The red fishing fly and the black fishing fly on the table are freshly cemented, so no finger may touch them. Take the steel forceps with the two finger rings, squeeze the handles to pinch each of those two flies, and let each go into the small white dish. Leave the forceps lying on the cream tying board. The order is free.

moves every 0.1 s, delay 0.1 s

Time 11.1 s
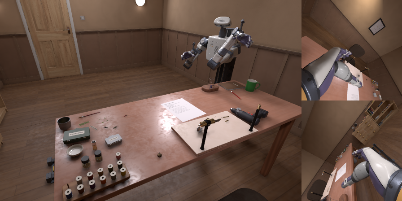C529 R602609691499504400400504501096t515488623i521606624m504606625r487607622l472604602e628665798 L674553581431515429427488568096t515512623i521394624m504394625r487393622l472396602e654618646

hold
Rm500498500
Ri498500500m500481499r500489501l500498501
Ri496500500m500456485r500458494l502476507
Ri495500500m502445462r502437467l506446496
Rm502459456r503449447l507439468
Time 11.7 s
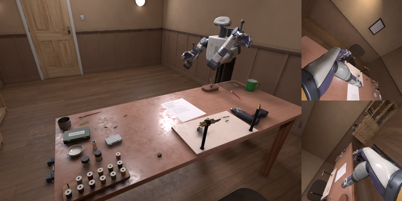C529 R602609691499504400400504501086t515488623i518605624m504573618r487577620l473589608e628665798 L674553581431515429427488568096t515512623i521394624m504394625r487393622l472396602e654618646

Ri498500500m502482469r502476456l505461455
Rl501489465
Rm500499493r500500496l500501484
Rr500500498l500501494
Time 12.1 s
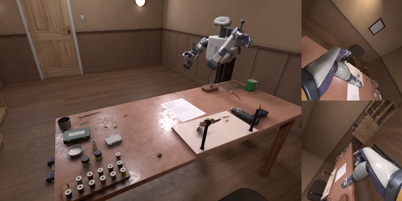C529 R602609691499504400400504501072t515488623i516605624m506544579r490539570l478539564e628665798 L674553581431515429427488568096t515512623i521394624m504394625r487393622l472396602e654618646

Rr500501496l501500497 Lm500502500
Li498500500m500519499r500511501l500502501
Rr500500498 Li496500500m500544486r500542494l502524507
Rr500500499 Li495500500m502555462r502564467l506554496
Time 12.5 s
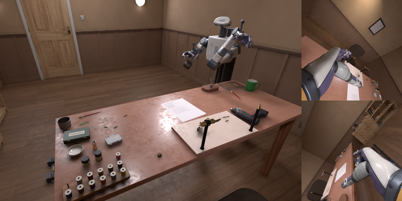C529 R602609691499504400400504501072t515488623i516605624m506543575r490540567l479539560e628665798 L674553581431515429427488568096t515512623i520394624m504406625r487400622l472398603e654618646

Lm502542456r503551448l507561468
Li498500500m502518468l504538454
Ll502511463
Lm500501494l500500484
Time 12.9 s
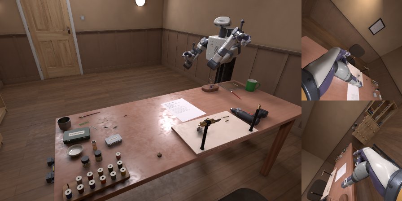C529 R602609691499504400400504501072t515488623i516605624m506543575r490540566l479539560e628665798 L674553581431515429427488568071t515512623i516395624m506456580r490460572l478462569e654618646

Lm500500496r500500495l501500494
R500498500 L500498500l500500498
R500494500e500494500 L500494500r500499497e500494500
R500487500e500487500 L500487500m500500499e500487500
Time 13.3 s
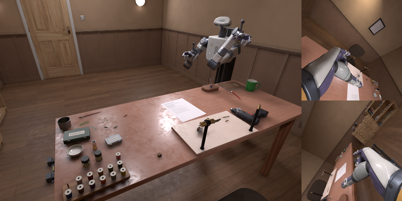C529 R602608691499504400400504501072t515488623i516605624m506543575r490540566l479539560e627664798 L674552581431515429427488568072t515512623i516394624m506456575r490460567l479461560e654617646

R500481500e501480501 L500481500e500481500
R500476500e499477499 L501476500e500476500
R500471500e497475496 L500471500e499471498
R500473500e498476497 L500473500e499473499
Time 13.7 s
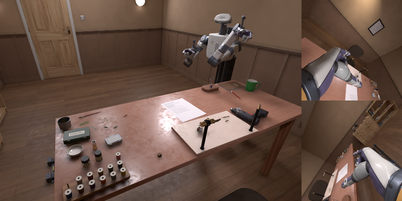C529 R602601691499504400400504501072t515488623i516605624m506543575r490540566l479539560e627658798 L674544581431515429427488568072t515512623i516394624m506456574r490460567l479461560e654610646

R500476500e499477499 L500476500e500476500
R500479500e500478501 L500479500e500479500
R500477500e500478500 L500478500e500478500
R500477500e500477500 L500477500e500478500
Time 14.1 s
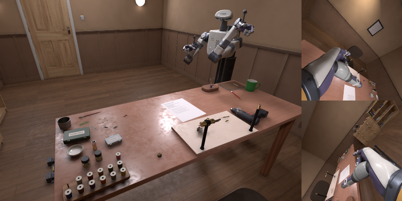C529 R602590691499504400400504501072t515488623i516605624m506543575r490540566l479539560e627646797 L674533581431515429428488568072t515512623i516394624m506456574r490460567l479461560e654598646

R500477500e500477500 L500477500e500478500
R500478500e500477501 L500478500e500478500
R500478500e501478501 L500479500e500479501
R500478500e501478500 L500478500e500478500
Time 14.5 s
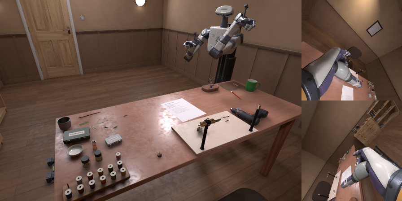C529 R602581691499504400400504501072t515488623i516605624m506543575r490540566l479539560e626639797 L674525581431515429427488568072t515512623i516394624m506456574r490460567l479461560e654591646

R500478500e500478500 L500477500e500478500
R500479500e500478501 L500478500e500478500
R500478500e500478500 L500478500e500478500
R500479500e501479501 L500480500e500480501
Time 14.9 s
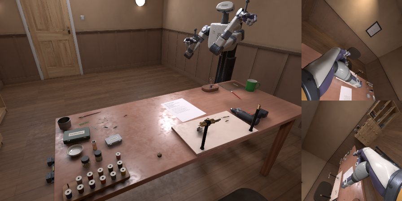C529 R602573691499504400400504501072t515488623i516605624m506543575r490540566l479539560e627630797 L674516581431515429427488568072t515512623i516394624m506456574r490460567l479461560e654582646

R500482500e503479503 L500483500e501483502
R500490500e504485505 L500490500e501490502
hold
hold
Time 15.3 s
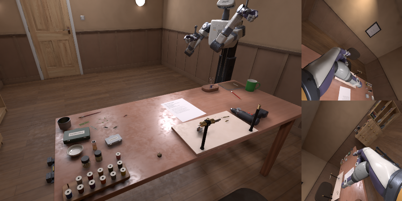C529 R602567691499504400400504501072t515488623i516605624m506543575r490540566l479539560e628622799 L674511581431515429427488568072t515512623i516394624m506456574r490460567l479461560e655575646

hold
hold
hold
R503500498501499500500t500503501i500497501 L500493500496500499500t500497501i500503501e505503495
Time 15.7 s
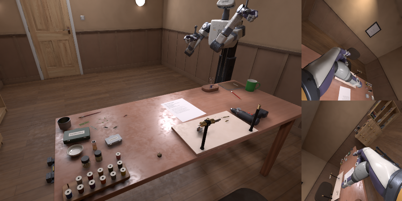C529 R602567691499504400400504501072t515488623i516605624m506543575r490540566l479539560e628622798 L674511581431515429427488568072t515512623i516394624m506456574r490460567l479461560e655575646

R506500496501498500500t500512501i500489501 L498487501492499497500t500488502i500511502e511507490
R510502492502496499500i500489501 L496481502487499494500t500489501i500511501e516512486
R513503490503495499500t500513500i500487500 L493476503484500493500t500488500i500513500e515512487
R514503489504495499500t500511500i500487500 L490473506482501492500t500491500i500511500e512511491
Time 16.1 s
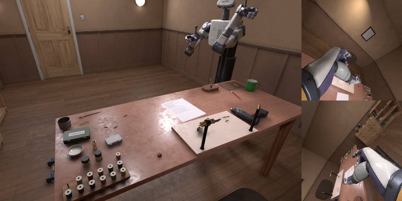C529 R605568689503506400400505497055t515499624i516594625m506543575r490540566l479539560e627622797 L673505581433510427427500568055t515501625i516406625m506456574r490460567l479461560e658578643

R514503490504495500500t500513500i500487500 L486474509482501492500t500489500i500513500e510510494
R514504491504495500500t500514500i500487500 L484476511482502492500t500487500i500513500e509511496
R515505491504495500500t500512500i500488500 L481478512482503492500t500489500i500512500e504510502
R515504491504495499500t500510500i500489500 L478480514482504491500t500490500i500511500e503510503
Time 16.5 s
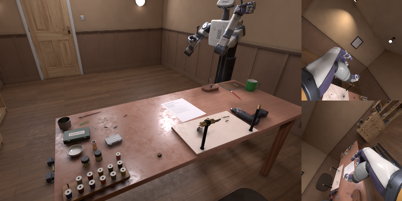C529 R611569685510511401401505490031t515514624i516578625m506543575r490540566l479539560e625621794 L667494585432500427429525566034t515488625i516422625m506456574r490460567l479461560e662582640

R515505491504495499500t500508500i500496500 L476483516482504491500t500491500i500505500
R515506491504495500500t500502500i499497500 L473486518482505491500t500499500i500501500
R514506492505495500500t500503500 L471490518484506491500t500494498i500509498m500500499r500500498l500500499
R515507493505495500500t500502499i500496499m500500499l500500499 L469494520484508491500t500496500i499502500m500500501r500500499l501500500
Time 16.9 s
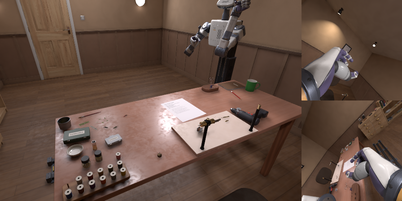C529 R618572681518517403402507483020t515522624i515571625m506543574r490540566l479539560e624620791 L656487593426491433440552560021t515480624i516430625m506457574r490460566l479461560e666588640

R514507493505495500500t501511498i502488498m500500497r500501498l500500498 L466497522484509490500t500490498i500509498m500500499r500500499l500500499
R515508494505495500500t500503499i500496499m500501500r500501500l500500499 L465501524485509490500t500499501i500498501m500500501r500500501l500500501
R515507494505495500500t500508499i500493499m500500498r500501498l500500498 L465505524486510490500e518514495
R514508495506495501500t499495501i498506501m500500502r500500501l500500501 L464510525487511489500e520515494
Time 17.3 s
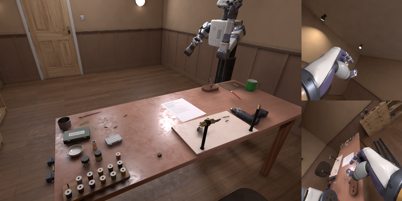C529 R624575678524524406403508477010t516529623i516564624m506544573r490541565l479539558e624619788 L641487602417490445455571554015t515475624i516432625m506457574r490460566l479461560e671594640

R514509495506495501500i499506501 L464514525488511489500t500501500e522515494
R514509496506495501500 L464519526489512489500i499499500e521515495
R514510497506495501500 L464523527490513488500
R514510497506496501500e495496495 L465528527491514488500
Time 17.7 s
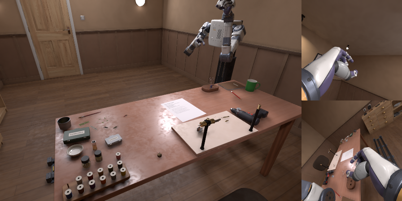C529 R630579677530532410405509471017t515525624i515569625m506543574r490540566l478539559e622618786 L626495614408496460476585547017t515476624i515431626m506457574r490460566l478461560e679599637

R512509497506496501500 L468531526492514488500
R512510498506496501500 L471535526493514488500
R512511499507496501500 L473537526494514488500
R512511499506496501500 L476539525495514488500
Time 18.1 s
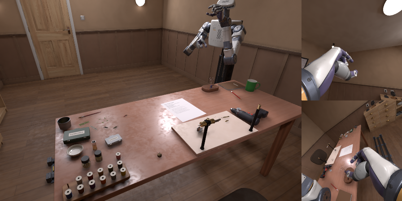C529 R635583676533539414406510468017t515524624i515569625m506543574r490540566l478539560e621617785 L615507623403507476496591541017t515476624i515431626m506457575r490460566l478461560e687603636

R511510499506496501500 L478542525497514488500
R510511500506496502500 L481544524498514488500
R510511501507497502500 L484545524499514489500e531505493
R509512502507497502500 L488546523500513488500
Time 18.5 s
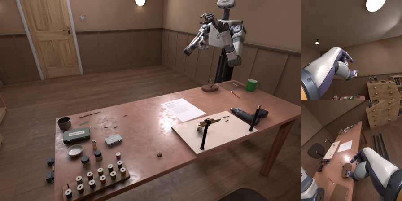C529 R639588676537547420408511464017t515524624i515569625m506543574r490540566l478539560e620616784 L607524634403522494519591536017t515476624i515431626m506457575r490460566l478461560e697607635

R509511502506497502500 L491548522501513488500
R508512502506497502500 L495547521502513488500
R508512503507497502500 L497549521503513488500
R507512503507497502500 L501548520504513488500
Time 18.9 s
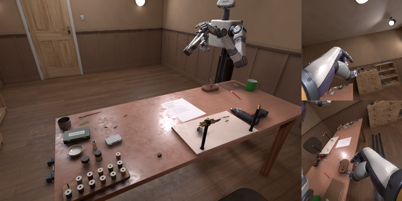C529 R643593677539555426409512461017t515524624i515569625m506543574r490540566l478539560e620616783 L604544644408538511539586532017t515476624i515431626m506457575r490460566l478461560e710609632

R507511503507497502500 L503549520505512488500
R506512504507497502500e495496499 L507549519506511488500
R506512505507497502500e495496499 L509549519507511487500
R505513506507498502500e496497500 L513549518508511487500
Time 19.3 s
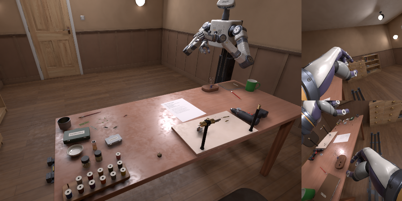C529 R645598679540563433410513458017t515524624i515569625m506543574r490540566l478539560e619615782 L606564652418550529558576531017t515476624i515431626m506457575r490460566l478461560e722608631

R505513506507498503500 L516547517509511487500
R504514506508498503500 L519547517510510487500
R504514506508497503500 L522546516510509487500
R503514507508498503500 L525546515512508487500
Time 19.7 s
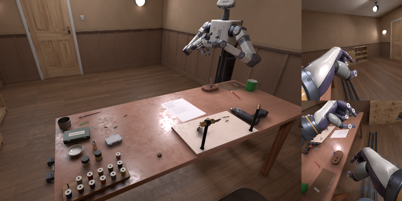C529 R647604682539571441411514457017t515524624i515569625m506543574r490540566l478539560e618614782 L613584660434559546574560530017t515476624i515431626m506457575r490460566l478461560e735604628

R502514508508498503500 L527543514512507486500
R502514509508498504500 L530541513513506486500
R501514510509498504500 L532540512514505486500
R500514511509498504500 L534537510515503486500
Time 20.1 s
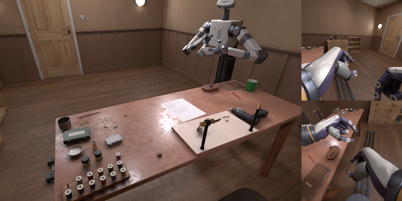C529 R648610685537578450411514456017t515524624i515569625m506543574r490540566l478539560e617613782 L625601666450560562586540531017t515476624i515431626m506457575r490460566l478461560e748595626

R499514511509498504500 L534534508514502486500
R498514511508499504500 L535531507514501487500
R498513511509499504500 L536528505515499487500
R497513512509499504500e494495501 L537525503515498487500
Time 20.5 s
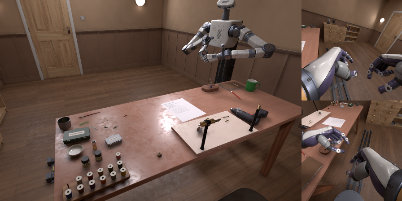C529 R648616690534585461411515456017t515524624i515569625m506543574r490540566l478539560e616613782 L639614670462554575592516535017t515476624i515431626m506457575r490460566l478461560e758582623

R497512512509499504500 L537523502515497487500
R496511511508499504500 L533519501513496488500
R496509510507499503500 L529515500511496490500
R497507508505500503500 L521510499507497493500
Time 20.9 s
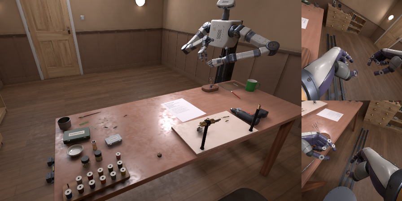C529 R646621695529591471411515456017t515524624i515569625m506543574r490540566l478539560e614611783 L654623671466545583591493541017t515476624i515431626m506457575r490460566l478461560e769577628

R498505506503500502500 L514507499505498495500
L507503500
hold
hold
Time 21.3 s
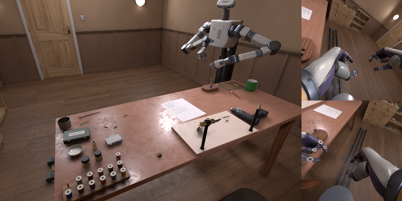C529 R645622698527593475411515457017t515524624i515569625m506543574r490540566l478539560e614611784 L659625671466542584589486543017t515476624i515431626m506457575r490460566l478461560e774577632

hold
B501500502
B503500506
B507500513
B512500520
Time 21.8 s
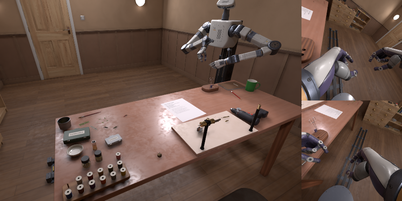C529 R645622696528593475411514456017t515524624i515569625m506543574r490540566l478539560e613611783 L659625670465542584589486544017t515476624i515431626m506457575r490460566l478461560e775577632

L499501499 B516500527
B521499534
B525498541
B529498547
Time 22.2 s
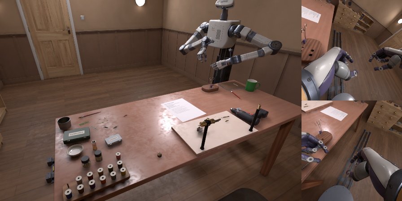C529 R644622688530593478415514449017t515524624i515569625m506543574r490540566l478539560e605611773 L659625663458542581585486551017t515476624i515431626m506457575r490460566l478461560e778577635

B534496553
B539494559
B543492564
B547489569
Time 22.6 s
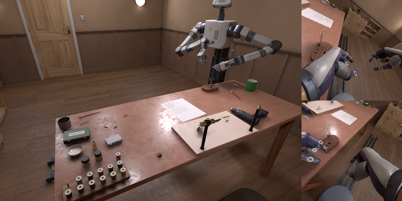C529 R641622672533593482425514436017t515524624i515569625m506543574r490540566l478539560e590611751 L660625650446542573576486564017t515476624i515431626m506457575r490460566l478461560e781577640

B550485572
B553482577
B555478580
B557473582
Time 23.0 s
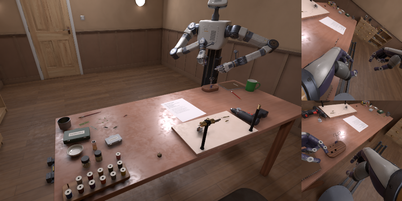C529 R636622653536593490440515421017t515524624i515569625m506543574r490540566l478539560e571611720 L660625636432542560560486579017t515476624i515431626m506457575r490460566l478461560e781577652

B558468585
B558463587
B556459588
B555456589
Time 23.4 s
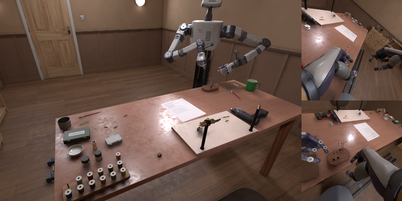C529 R631622635537593499461515409017t515524624i515569625m506543574r490540566l478539560e553611684 L659625624419542541539486591017t515476624i515431626m506457575r490460566l478461560e773577668

B551453588
B547449588
B543448587
B538448584
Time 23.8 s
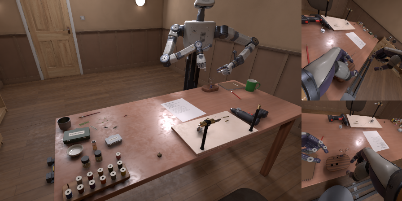C529 R627622621536593509486515402017t515524624i515569625m506543574r490540566l478539560e539611648 L657625617411542520515486598017t515476624i515431626m506457575r490460566l478461560e756577689

B533447582
B528447580
B524450576
B520453572
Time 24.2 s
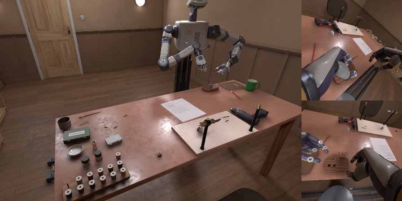C529 R624622614533593517509515402017t515524624i515569625m506543574r490540566l478539560e533611618 L654625617409542498491486599017t515476624i515431626m506457575r490460566l478461560e734577710

B515456567
B511459563
B509463558
B506468552
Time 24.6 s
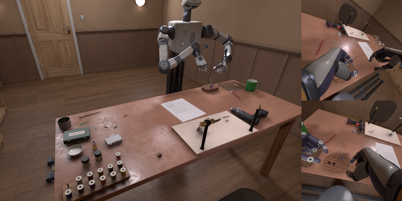C529 R622622612529593523528515405017t515524624i515569625m506543574r490540566l478539560e532611597 L651625621411542481473486595017t515476624i515431626m506457575r490460566l478461560e711577727

B504472546
B502477539
B501481533
B501485526
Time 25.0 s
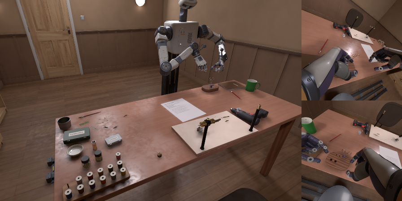C529 R621622614526593526540515409017t515524624i515569625m506543574r490540566l478539560e534611586 L648625626414542470461486591017t515476624i515431626m506457575r490460566l478461560e693577739

B501489519
B500493512
hold
hold
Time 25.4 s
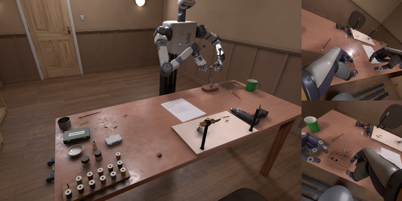C529 R621622614525593528544515411017t515524624i515569625m506543574r490540566l478539560e535611582 L647625628416542465456486589017t515476624i515431626m506457575r490460566l478461560e685577744

hold
hold
hold
hold
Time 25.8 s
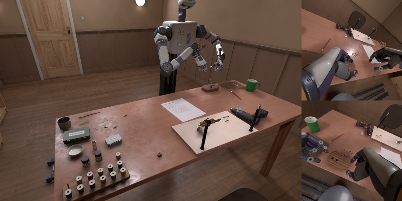C529 R621622614525593528544515411017t515524624i515569625m506543574r490540566l478539560e535611582 L648625628416542465456486589017t515476624i515431626m506457575r490460566l478461560e685577744

hold
hold
R503501495 L501502494
R507503489500500501500 L502505487500500501500
R512505480 L504509477
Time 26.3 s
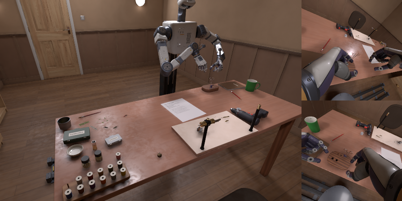C529 R621622614525593528544515411017t515524624i515569625m506543574r490540566l478539560e535611582 L647625628416542465456486589017t515476624i515431626m506457575r490460566l478461560e685577744

R516507473499500502500 L505512469499500502500
R518508469499500502500 L506513464
R518509469499500502500 L505513464499500502500
R516509473e503492493 L504512468
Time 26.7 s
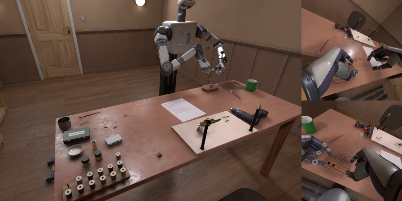C529 R627625604522594527544515411017t515524624i515569625m506543574r490540566l478539560e536608580 L649629616415539465457485589017t515476624i515431626m506457575r490460566l478461560e689586733

R514511479499500501500 L500512471500499501500
R510514489 L494511479
R507516499 L488509487
R504516504 L486507493500500500500
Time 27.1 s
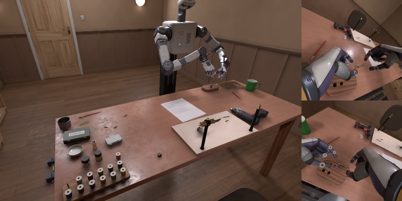C529 R633630596521594526544515411017t515524624i515569625m506543574r490540566l478539560e537606578 L649634605414538465457485589017t515476624i515431626m506457575r490460566l478461560e689596723

R503513504 L487505495
R502509502 L491504496
R501506501
L499501499
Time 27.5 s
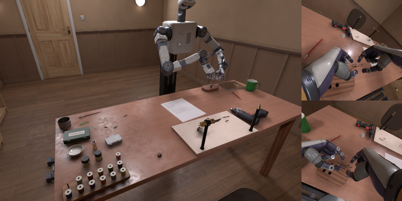C529 R634635597521594526544515411017t515524624i515569625m506543574r490540566l478539560e537609580 L644636602414538465457485589017t515476624i515431626m506457575r490460566l478461560e688599720

hold
hold
hold
R501501499t500505500i500496500 L499500500t500495500i500506500
L498501500
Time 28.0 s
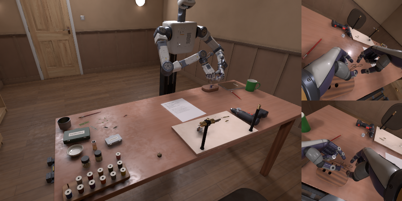C529 R634636597521594526544515411017t515524624i515569625m506543574r490540566l478539560e537609580 L644637602414538465457485589017t515476624i515431626m506457575r490460566l478461560e688599720

R501501499i500496500 Lt500495500i500506500
Rt500504500i500496500 Lt500496500i501506500
Ri500496500 Lt500496500i501506500
Rt500503500i500496500 Lt500496500i501506500
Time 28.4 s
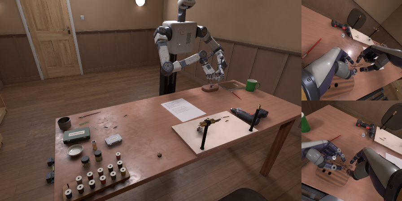C529 R635636597521594526544515411010t515530624i515565625m506543574r490540566l478539560e537609580 L643637602414538465457485589008t515470624i515437626m506457574r490460566l478461560e688599720

Rt500503500i500496500 Lt500496500i501506500
Rt500504500i500496500 Lt499496500i500506500
Ri500495500 Lt499496500i500506499
Rt500504500i500495500 Lt500495500i500505499
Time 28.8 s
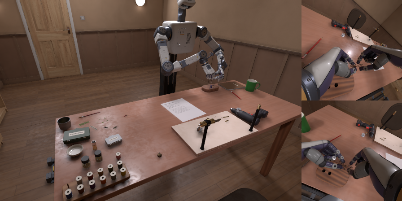C529 R635636597521594526544515411002t515534624i516560625m506543574r490540566l478539560e537609580 L643637602414538465457485589000t515465624i516445626m506457575r490460566l478461560e688599720

Rt500504500i501495500 Lt500495500
Rt500504500i501495500 Lt500495500
Rt500504500i501495500 Lt500497499i500503499l500500499
Rt500504500 Lt501487495i502513495m500500498r500500498l500500498
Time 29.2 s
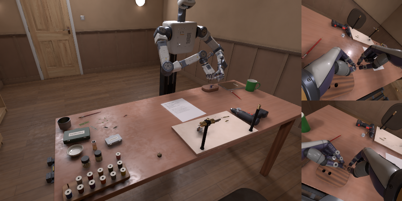C529 R635636597521594526544515411000t515539624i517554626m506543574r490540566l478539560e537609580 L643637602414538465457485589000t515460625i516448626m506457575r490460566l478461560e688599720

Rt500504500 Lt501495498i501507498m500500497r500500497l501500497
Rt500507498i501491497m500500499r500500499 Li501505499m500500497
Rt502518493i503480492m500500497r500500497l501501498 Lt502491497i502510496m500500497r500500497l501499497
Rt501511496i502488495l501501497 Lt503480492i504521491m500500497r500500497
